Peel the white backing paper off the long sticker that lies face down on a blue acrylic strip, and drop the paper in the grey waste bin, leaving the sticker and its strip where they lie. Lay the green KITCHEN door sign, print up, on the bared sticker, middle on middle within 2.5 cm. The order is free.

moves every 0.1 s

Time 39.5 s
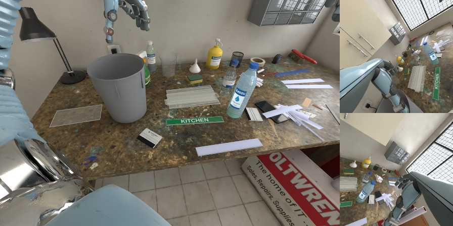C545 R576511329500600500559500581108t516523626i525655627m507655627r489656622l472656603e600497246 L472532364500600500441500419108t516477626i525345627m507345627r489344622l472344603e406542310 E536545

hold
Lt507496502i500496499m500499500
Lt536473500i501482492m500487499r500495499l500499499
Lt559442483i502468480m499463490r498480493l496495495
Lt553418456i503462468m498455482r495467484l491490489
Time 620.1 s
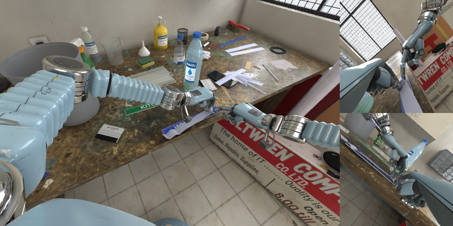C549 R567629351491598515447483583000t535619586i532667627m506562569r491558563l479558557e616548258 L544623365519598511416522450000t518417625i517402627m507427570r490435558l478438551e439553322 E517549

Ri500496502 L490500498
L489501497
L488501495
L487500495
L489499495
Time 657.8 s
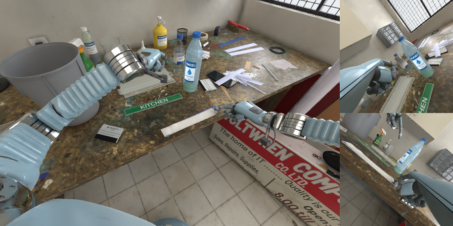C549 R569629354491598515447482583000t535619586i532667627m506562569r491558563l479558557e615547261 L491585373503598519478519404000t534381586i532333627m506438569r490442563l478442557e417579300 E517549

L533542501498500500500
L527546501498500500500
Ri499498502 L519550501498500500500
L511552500499500500500
L504549500
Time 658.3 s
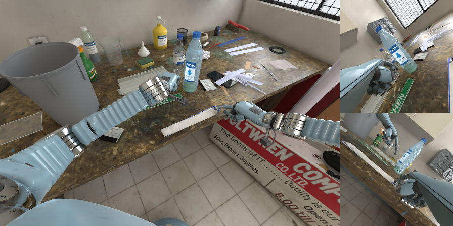C549 R569629354490598515447482583000t535619586i532667627m506562569r491558563l479558557e615547261 L504611374502599515478515404000t534381586i532333627m506438569r490442563l478442557e429591297 E517549

L499542500
L496533500500500500500
Ri500497502 L496525500e498504492
L498514500
Ri500496502 L499505500
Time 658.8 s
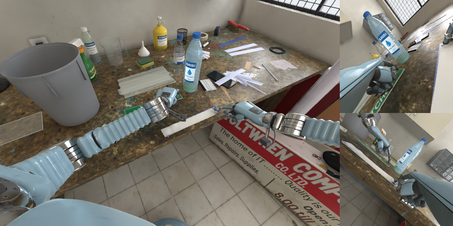C549 R569630354490598515447482583000t535619586i532667627m506562569r491558563l479558557e615547261 L504627374502599515478515404000t534381586i532333627m506438569r490442563l478442557e429595291 E517549

hold
hold
L500503501
L500506502
L500507501
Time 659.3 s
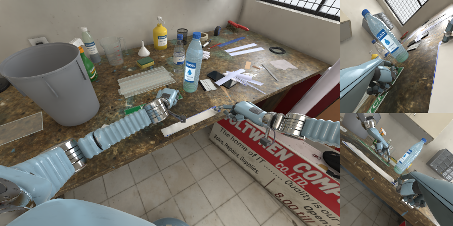C549 R569630354490598515447482583000t535619586i532667627m506562569r491558563l479558557e615547261 L504629374502599515478515404000t534381586i532333627m506438569r490442563l478442557e429596291 E517549

L500505500
L501503498
L502501496
L503501493
L504500490i500501501
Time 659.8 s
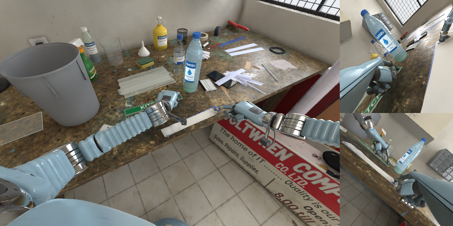C549 R569630354490598515447482583000t535619586i532667627m506562569r491558563l479558557e615547261 L505630372502599515478515404000t534381586i532332626m506438569r490442563l478442557e430597290 E517549

L505500486
L506500484
L506500482
Ri500497501 L505501480i500502501
L505501478
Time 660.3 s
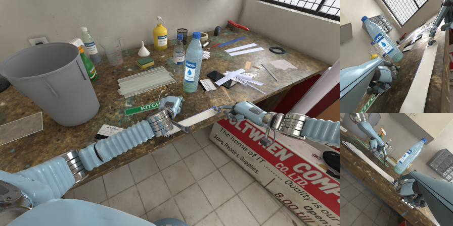C549 R569630354490598515447482583000t535619586i532667627m506562569r491558563l479558557e615547261 L508630363502599515478515404000t534381586i532333627m506438569r490442563l478442557e430600285 E517549

L505500479i500501500e499505493
Ri500497502 L504500480i500499500
L503500481i500499499
L502500483
L502500485
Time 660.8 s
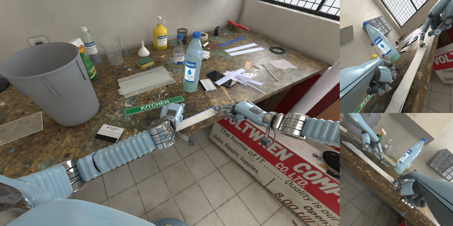C549 R569629354490598515447482583000t535619586i532667627m506562569r491558563l479558557e615547261 L510630352502599515478515404000t534381586i532334627m506438569r490442563l478442557e430603280 E517549

L501500488
L501500490
hold
L500500499
L500500500
hold
L499498502
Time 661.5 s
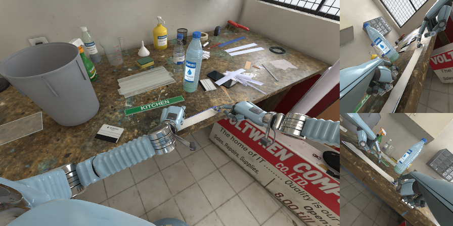C549 R569629354490598515447482583000t535619586i532666627m506562569r491558563l479558557e615547261 L510630348502599515478515404000t534381586i532333627m506438569r490442563l478442557e430604278 E517549

Ri500498502 L497489513
L494481524
L492483532e496485522
L491489536
L489496537
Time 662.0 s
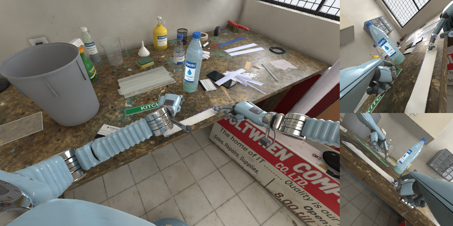C549 R569630354491598515447482583000t535619586i532667627m506562569r491558563l479558557e615547261 L507624362502599515478515404000t534381586i532333627m506438569r490442563l478442557e429599287 E517549

Ri499497502 L488501536
L489505531
Ri499496502 L490507525
L492508517
L494507511
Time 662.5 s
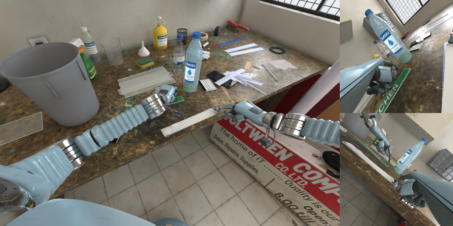C549 R569630354490598515447482583000t535619586i532667627m506562569r491558563l479558557e615547261 L501626377502599514478515404000t534381586i532333627m506438569r490442563l478442557e428595292 E517549

L497507506
L499509502
L500508499
Ri500497502 L500506499
L501503497
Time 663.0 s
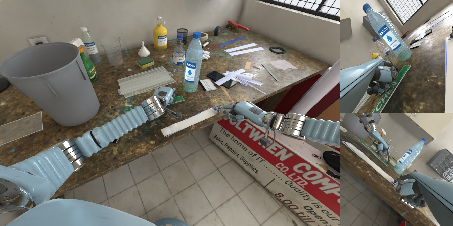C549 R569630354490598515447482583000t535619586i532667627m506562569r491558563l479558557e615547261 L500630378502599515478515404000t534381586i532333627m506438569r490442563l478442557e429596291 E517549

L502501494
L503500492
L503500491
L503500491e499501499
Ri500496502 L504500492
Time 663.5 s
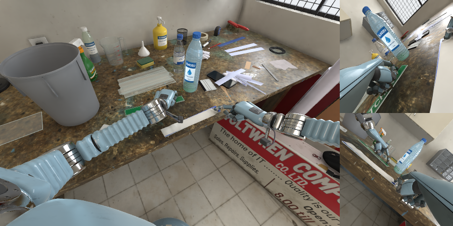C549 R569630354490598515447482583000t535619586i532667627m506562569r491558563l479558557e615547261 L502630374502599515478515404000t534381586i532333627m506438569r490442563l478442557e428597289 E517549

L504500492
L504500490
L504500489
L504500490
Ri500497501 L503500491
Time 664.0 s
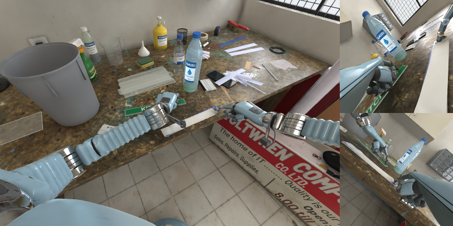C549 R569629354490598515447482583000t535619586i532666627m506562569r491558563l479558557e615547261 L504630369502599515478515404000t534381586i532333627m506438569r490442563l478442557e429598287 E517549

L503500492
L502500494
L501500497
L500499502
Ri499497502 L499496505
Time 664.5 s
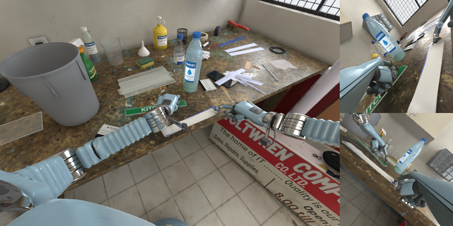C549 R569630354490598515447482583000t535619586i532666627m506562569r491558563l479558557e615547261 L505630367502599515478515404000t534381586i532333627m506438569r490442563l478442557e429599286 E517549

L499491504
L500487501
L500490500
hold
Ri500498502
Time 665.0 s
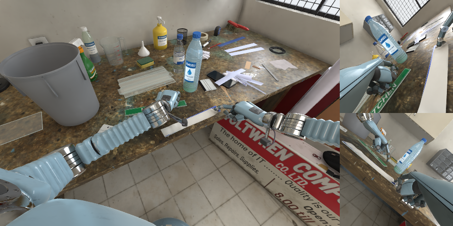C549 R569630354490598515447482583000t535619586i532667627m506562569r491558563l479558557e615547261 L505626368502599515478515404000t534381586i532333627m506438569r490442563l478442557e429598288 E517549

hold
L497500499
Ri500497502 L481496491
L463493482e463491483
R500501499 L455492478e455486477
L454493478e456484473
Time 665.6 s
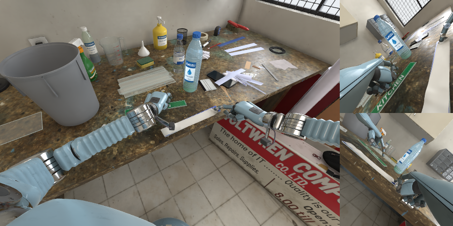C549 R569629354490598515447482583000t535619586i532667627m506562569r491558563l479558557e615547261 L492623362502599515478515404000t534381586i532333627m506438569r490442563l478442557e416595281 E517549

Ri499497502 L456495477e457481470
L456498476e459478468
L455501476
L455503476
L456505476
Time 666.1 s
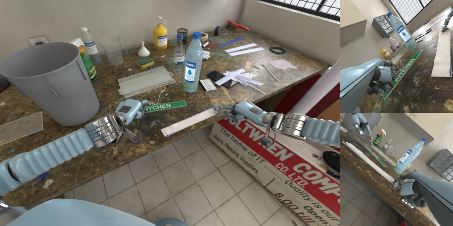C549 R569630353490598515447482583000t535619586i532667627m506562569r491558563l479558557e615547261 L467622349503599515478515404000t534381586i532333627m506438569r490442563l478442557e394582262 E517549

Ri500496502 L458507477
L463507479
L469507483
L477506488
L484505491
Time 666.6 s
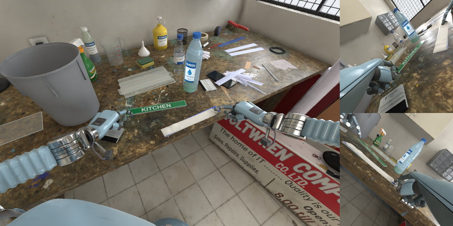C549 R569630353490598515447482583000t535619586i532666627m506562569r491558563l479558557e615547261 L449626338503599515478515404000t534381586i532333627m506438569r490442563l478442557e384570244 E517549

L492507495e498497493
L498510499e501504498
L500510503
Ri500497502 L499506506
L498503508
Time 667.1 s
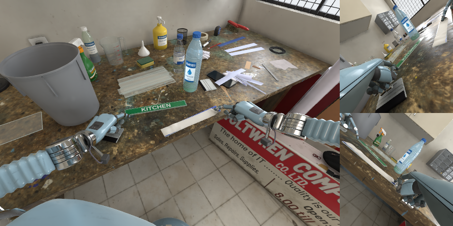C549 R569629353490598515447482583000t535619586i532666627m506562569r491558563l479558557e615547261 L446630338503599515478515404000t534381586i532333627m506438569r490442563l478442557e385571243 E517549

L497501510
L497500512
Ri499497501 L497499513
L497499512
L497499512
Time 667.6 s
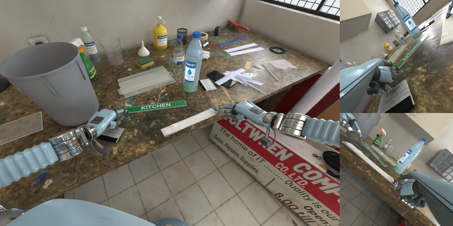C549 R569629353491598515447482583000t535619586i532666627m506562569r491558563l479558557e615547261 L445630344503599515478515404000t534381586i532333627m506438569r490442563l478442557e385570248 E517549

L497500510
Ri500498502 L498500507
L498500500
L496498495
L489497495
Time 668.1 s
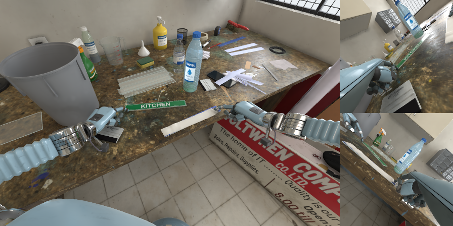C549 R569629353490598515447482583000t535619586i532667627m506562569r491558563l479558557e615547261 L443629346502599515478515404000t534381586i532333627m506438569r490442563l478442557e384569249 E517549

L481498500
L480500507
L485500514
L493502517
L499503515
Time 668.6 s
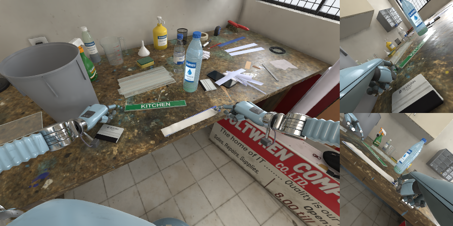C549 R569629353491598515447482583000t535619586i532667627m506562569r491558563l479558557e615547261 L435630351503599515478515404000t534381586i532333627m506438569r490442563l478442557e383565251 E517549

L501501509
hold
L500500500
hold
hold
L504500500
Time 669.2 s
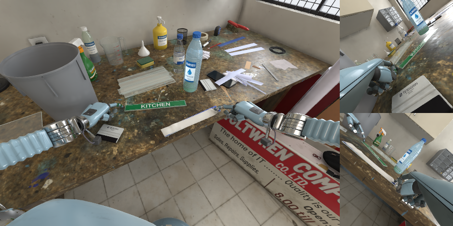C549 R569629353491598515447482583000t535619586i532667627m506562569r491558563l479558557e615547261 L435630353502599515478515404000t534381586i532333627m506438569r490442563l478442557e383565253 E517549

L509500500
Ri499497501 L512500501e503504506
L515500502
L519500503
L523500503
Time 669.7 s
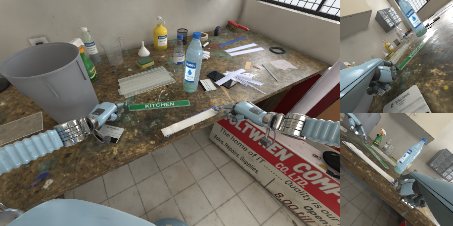C549 R569630353491598515447482583000t535619586i531666627m506562569r491558563l479558557e615547261 L443630354502599515478515404000t534381586i532333627m506438569r490442563l478442557e385569256 E517549

L525499504
Ri500497502 L526499504
L527500505
L526500505
L525500504
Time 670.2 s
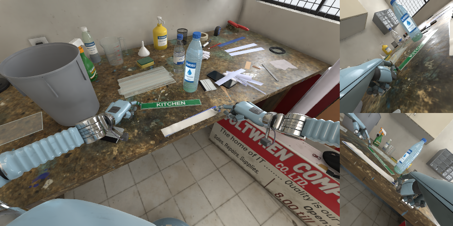C549 R569630353491598515447482583000t535619586i532667627m506562569r491558563l479558557e615547261 L458630357502599515478515404000t534381586i532333627m506438569r490442563l478442557e391578263 E517549

Ri500497502 L524500503
L521500503
L517500503
L512500503e506504508
Ri500498502 L508500501
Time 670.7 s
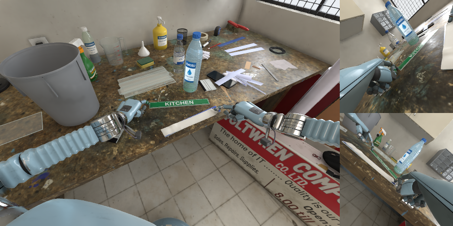C549 R569630353491598515447482583000t535619586i532667627m506562569r491558563l479558557e615547261 L467630359502599515478515404000t534381586i532333627m506438569r490442563l478442557e398585268 E517549

L504500500
L502500500
Ri500497502
hold
hold
L495498494
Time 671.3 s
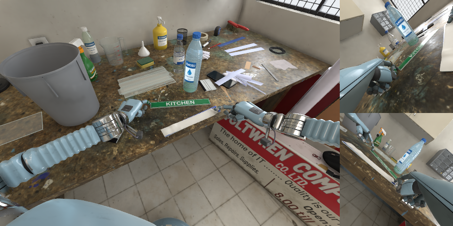C549 R569630353490598515447482583000t535619586i532667627m506562569r491558563l479558557e615547261 L468630358502599515478515404000t534381586i532333627m506438569r490442563l478442557e398585268 E517549

L492497487
Ri500496501 L498497482
L507499480
L515501486
L518502494
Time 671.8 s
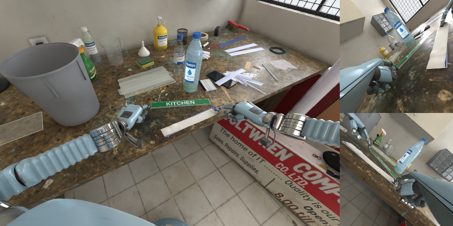C549 R569630353490598515447482583000t535619586i532666627m506562569r491558563l479558557e615547261 L469630350502599515478515404000t534381586i532333627m506438569r490442563l478442557e397586263 E517549

L516501500
R500501500 L511502503
Ri499498502 L505501508
L500500511
L498500513
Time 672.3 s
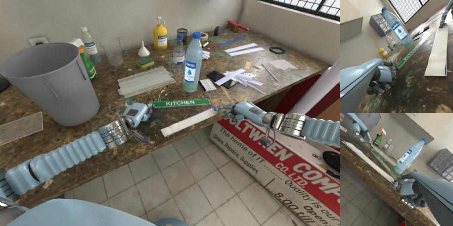C549 R569630353491598515447482583000t535619586i532667627m506562569r491558563l479558557e615547261 L474630354502599515478515404000t534381586i532333627m506438569r490442563l478442557e401590266 E517549

L498500515
L498500518e501495514
R501502500 L498500521
L498500522
L499500521
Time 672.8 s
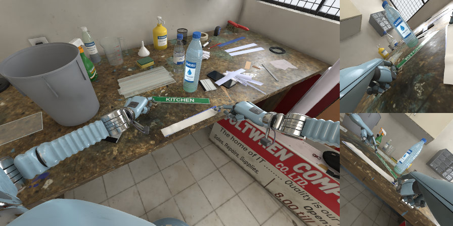C549 R569630353490598515447482583000t535619586i532667627m506562569r491558563l479558557e615547261 L473630363502599515478515404000t534381586i532333627m506438569r490442563l478442557e403587274 E517549

L500500519
L501500518i500500501
L502499516
L501499511
L498499503
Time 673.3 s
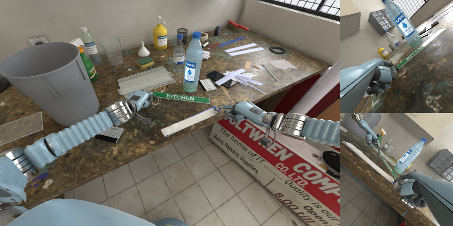C549 R569630353490598515447482583000t535619586i532667627m506562569r491558563l479558557e615547261 L473630372502599515478515404000t534381586i532333627m506438569r490442563l478442557e406587279 E517549

L494498498i500500499
L487497500
L482498505
L484500512
L490501517
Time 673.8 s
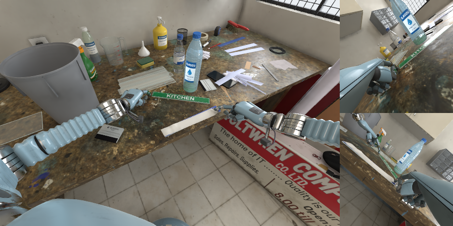C549 R569630353490598515447482583000t535619586i532667627m506562569r491558563l479558557e615547261 L467629374502599515478515404000t534381586i532333627m506438569r490442563l478442557e402583279 E517549

L498501518i500500501
L504502515
L505502508
hold
hold
hold
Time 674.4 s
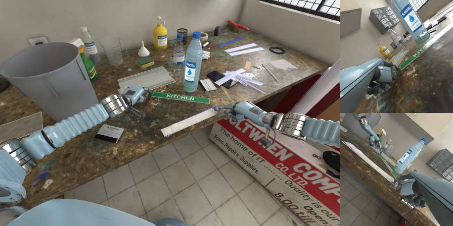C549 R569630353490598515447482583000t535619586i532667627m506562569r491558563l479558557e615547261 L467630380502599515478515404000t534381586i532333627m506438569r490442563l478442557e405584283 E517549

L503500500
L507500499
L511499498
L514499497
L517500496e508505505
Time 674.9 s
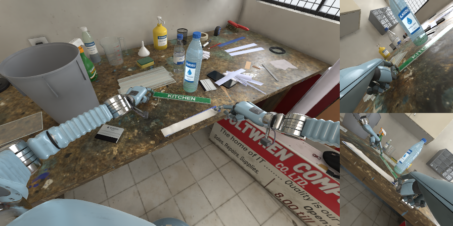C549 R569630353490598515447482583000t535619586i532667627m506562569r491558563l479558557e615547261 L471630380502599515478515404000t534381586i532333627m506438569r490442563l478442557e407586283 E517549

L521500496
L523500496i500499499
L524500495i500500499
L525500495
L525500496i500501500
